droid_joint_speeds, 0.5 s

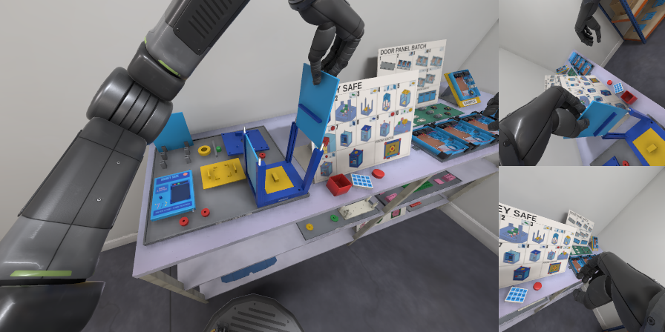R joints 131 68 -87 116 67 -92 61, 498 -352 303, 25 -9 -96, 91 -33 26, 20, tips 15 29 124, 21 64 125, 4 64 125, -13 65 121, -28 67 109. L joints 111 10 -54 77 81 -88 -6, 536 -52 343, 25 3 -97, -35 93 -6, 0, tips 16 -39 124, 22 -53 125, 4 -51 126, -12 -50 121, -27 -51 109. Torso joints 188. Base. Head 12 38. Camera 155 16 471, 67 16 -73, 20 -98 -3

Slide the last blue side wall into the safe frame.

[0.00, 0.00, 0.00, 0.00, 0.00, 0.00, 0.00, 0.79, 0.000, 0.000, 0.000, 0.000, 0.000, 0.000, 0.000, 0.000, 0.000, 0.000, 0.000, 0.000, 0.000, 0.000, 0.000, 0.01, -0.01, 0.00, -0.01, 0.00, 0.00, 0.00, 1.00, 0.000, 0.000, 0.000, 0.000, 0.000, 0.000, 0.000, 0.000, 0.000, 0.000, 0.000, 0.000, 0.000, 0.000, 0.000, 0.000, 0.000, 0.000, 0.000, 0.00, 0.00]
